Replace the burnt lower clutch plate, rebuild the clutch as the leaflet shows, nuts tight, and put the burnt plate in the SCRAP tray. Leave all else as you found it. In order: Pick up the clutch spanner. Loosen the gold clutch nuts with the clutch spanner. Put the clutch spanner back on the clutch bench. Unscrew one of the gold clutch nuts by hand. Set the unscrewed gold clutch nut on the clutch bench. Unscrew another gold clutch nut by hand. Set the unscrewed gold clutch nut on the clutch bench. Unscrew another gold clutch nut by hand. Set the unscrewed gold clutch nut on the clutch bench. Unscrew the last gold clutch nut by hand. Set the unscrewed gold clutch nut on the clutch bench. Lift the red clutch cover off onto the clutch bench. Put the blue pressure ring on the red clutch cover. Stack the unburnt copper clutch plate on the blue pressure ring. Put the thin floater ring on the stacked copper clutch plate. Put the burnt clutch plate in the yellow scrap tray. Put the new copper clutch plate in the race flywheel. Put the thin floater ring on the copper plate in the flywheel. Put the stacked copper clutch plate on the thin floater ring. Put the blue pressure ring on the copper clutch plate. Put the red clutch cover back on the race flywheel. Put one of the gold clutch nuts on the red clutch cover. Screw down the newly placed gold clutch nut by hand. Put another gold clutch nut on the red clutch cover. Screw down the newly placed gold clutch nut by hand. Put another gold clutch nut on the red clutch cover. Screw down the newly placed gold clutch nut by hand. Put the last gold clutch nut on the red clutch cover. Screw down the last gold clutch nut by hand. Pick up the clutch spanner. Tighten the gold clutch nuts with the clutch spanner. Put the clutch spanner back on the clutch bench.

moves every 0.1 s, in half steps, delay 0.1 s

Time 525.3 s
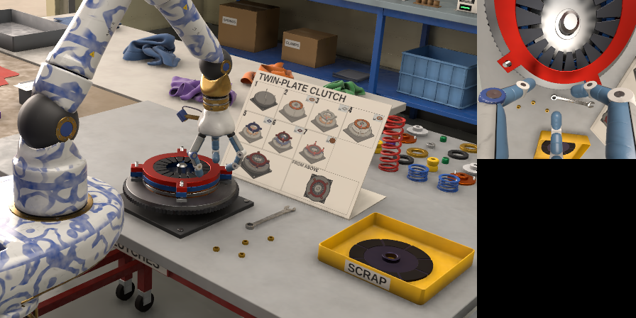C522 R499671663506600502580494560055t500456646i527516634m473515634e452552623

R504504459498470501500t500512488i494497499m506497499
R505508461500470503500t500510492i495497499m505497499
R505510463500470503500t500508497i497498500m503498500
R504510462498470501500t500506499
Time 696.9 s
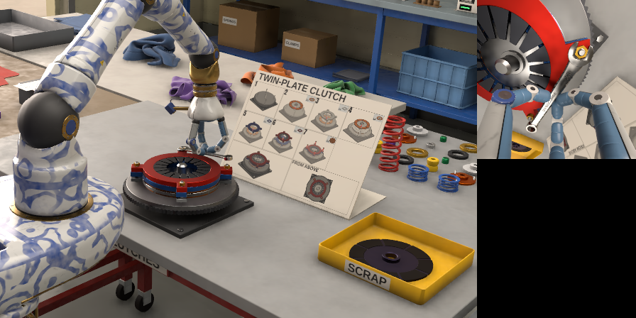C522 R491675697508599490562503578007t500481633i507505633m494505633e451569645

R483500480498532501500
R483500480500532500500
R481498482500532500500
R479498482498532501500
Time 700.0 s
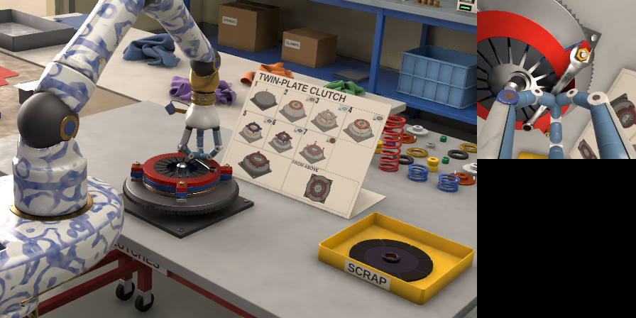C522 R488678693500600500579500562001t500489629i505504633m493503633e453564640

Rt500487504i515508500m486509500
Rt500489503
R502502499t500495501i504502500
Rt500500499
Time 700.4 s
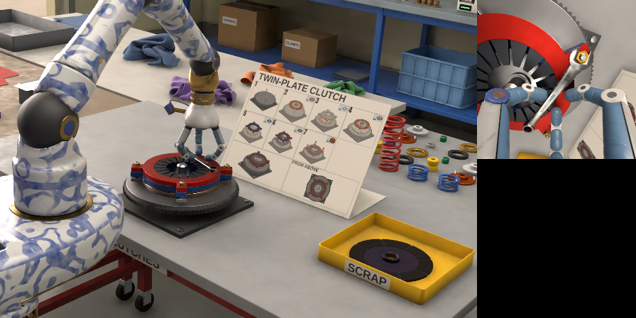C522 R487678694499600500578501562032t500475633i520512632m480511633e453565640

Rt500502499
Rt500502500
hold
R500500500
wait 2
R502500499
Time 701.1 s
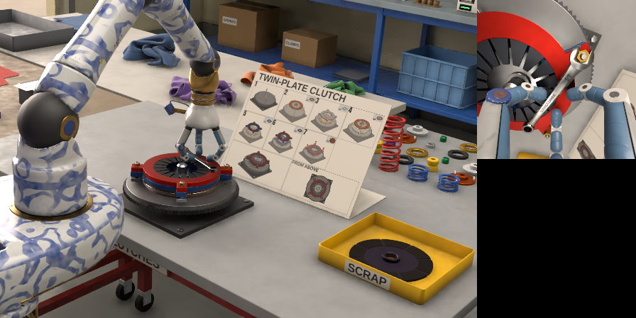C522 R487678693500600500578500563034t500475633i521512632m478512633e453565640

R504502499502504499500
R504506499
R502506499
R500506500t500505500i496498500m504498500
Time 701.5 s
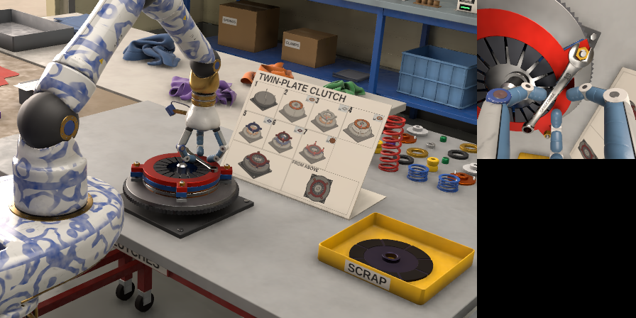C522 R488679693500600501579499561034t500475633i521512632m478512632e453565640

hold
hold
Rt500503500i497498501m503498501
Rt500503500i497498501m503498501
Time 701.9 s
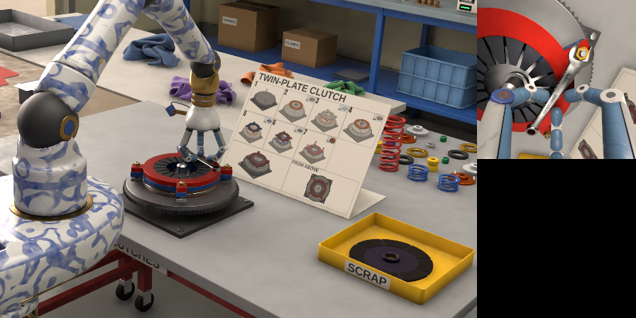C522 R488679693500600501579499561025t500480633i518510632m482510632e453565640

Rt500503500i497498501m503498501
Rt500501500i496498501m504498501
R500506500t500498500i496498501
Rm504498501
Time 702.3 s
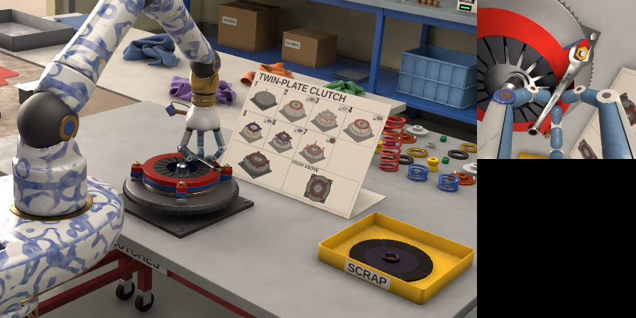C522 R488679693500600501579499561018t500482633i514508632m486508632e453565640

R499506498t500499500i496498501m504498501
Ri496498501m504498501
Ri496497501m504498501
Ri496497500m504497500
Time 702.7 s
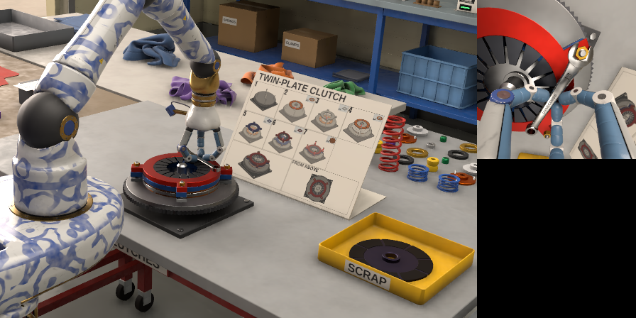C522 R488679693500600501579499561013t500480633i509506632m490506632e453565640

Ri496497500m504497500
Ri496497500m504497500
Ri496497500
R499506498t500504498i498498498m502498498
Rt500507497i495497496m504497496
Rt500506497i496497496
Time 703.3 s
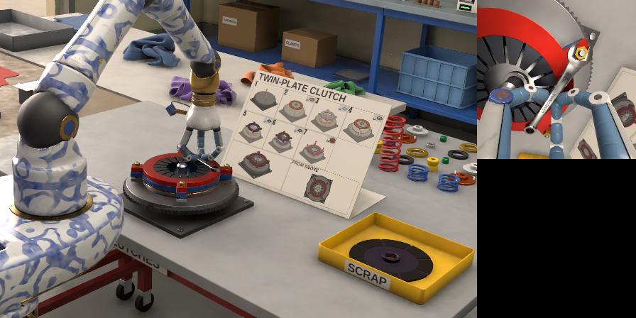C522 R488678693500600501579499561009t500479633i507505633m493504633e453565640

hold
hold
R503502495
R508502491
R514500488
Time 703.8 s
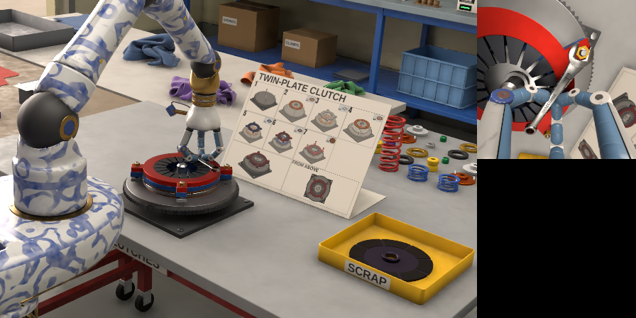C522 R488679693500600501579499561008t500480633i507505632m493505632e453565640

R514496488
R511490491
R506482495
R503476497
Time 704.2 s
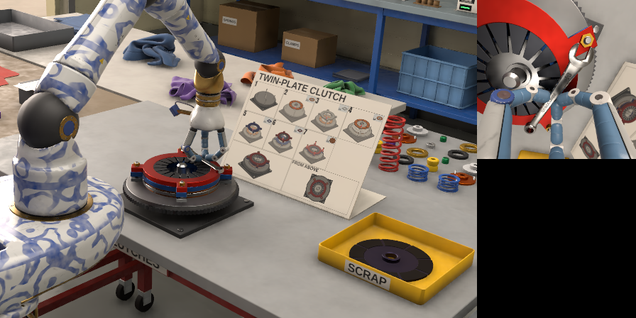C522 R491677691500600501579500561008t500481632i507505632m493504632e454564639

R502474499
R502484499
R500494500
hold
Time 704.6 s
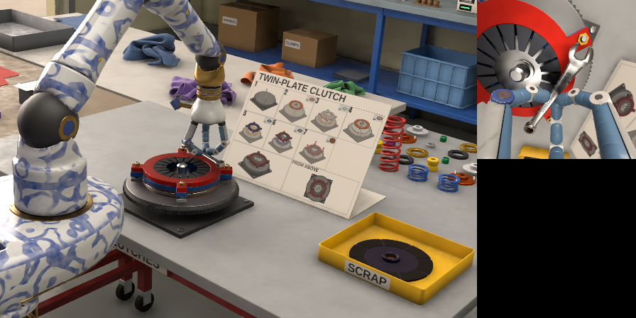C522 R491673690500600501579499561008t500481633i507505632m493504632e453562637

hold
R499482498
R495468497499498498500
R486468491497478500500
R476478484494456500500
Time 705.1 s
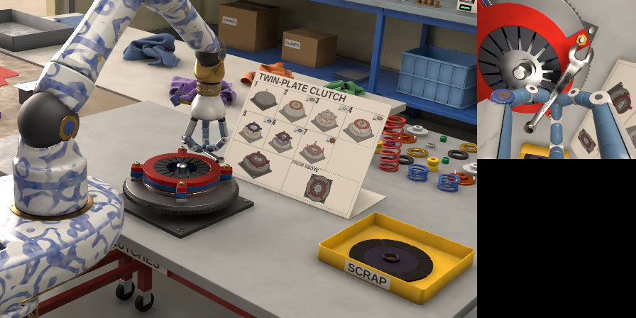C522 R491670690501600500579499562008t500481633i507505632m493504632e452560636

R469486480492442499500
R462494475492434497500
R461498473490430495500
R459500475492430494500
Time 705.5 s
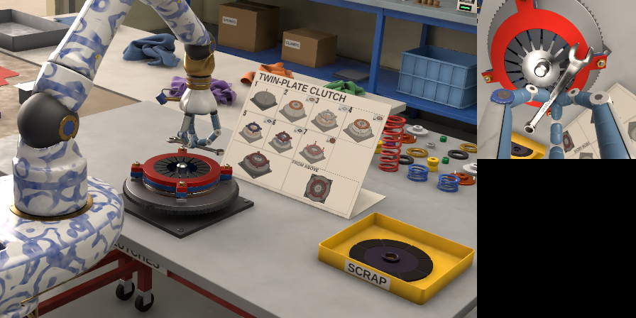C522 R485667686503600496549502587008t500481633i507505632m493504632e449556632

R463502476492434494500
R467504478495440494500
R474512483496456495500
R481520487497472497500
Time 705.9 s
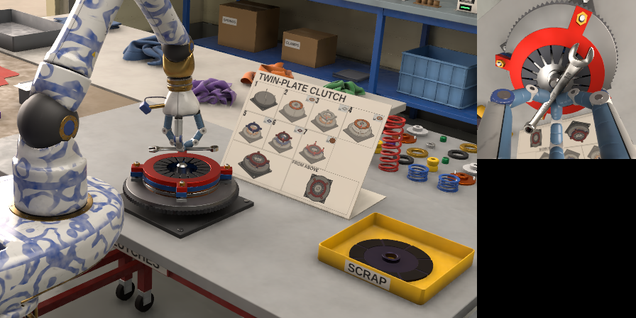C522 R477668681510599494503506600008t500481633i507505632m493504632e445552629

R489526494
R496526498
R500516500498500501500
hold
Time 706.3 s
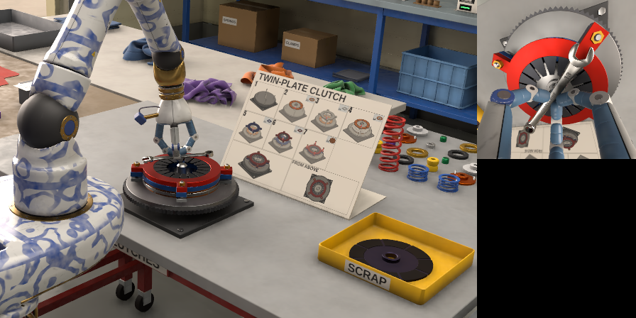C522 R474673680512599494491507599008t500481633i507505632m493504632e445553630

hold
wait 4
R498500501
R495504504
R495506507
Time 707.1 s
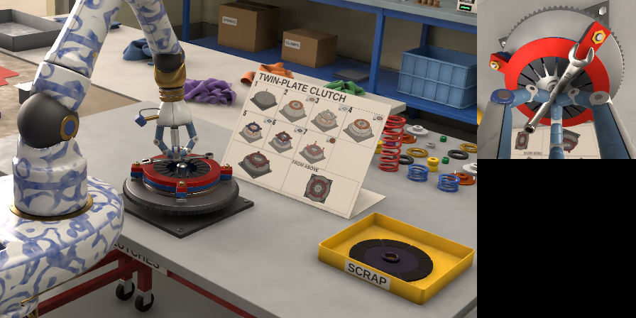C522 R474673680512599494491508599008t500481633i507505632m493504632e445553631

R495506507
R495504507
R494504508
R492506507499498498500
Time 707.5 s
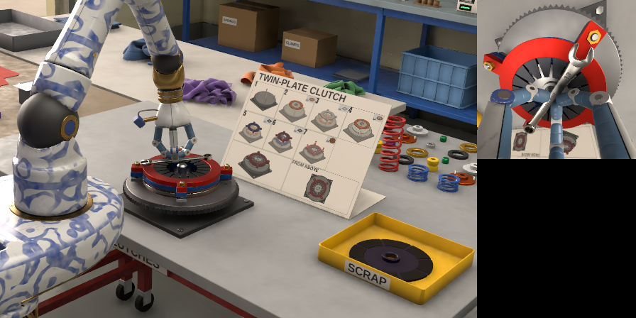C522 R473675681512599494491508599008t500481633i507505632m493504632e445554632

R493504504
R491502502
R490500498
R489500496
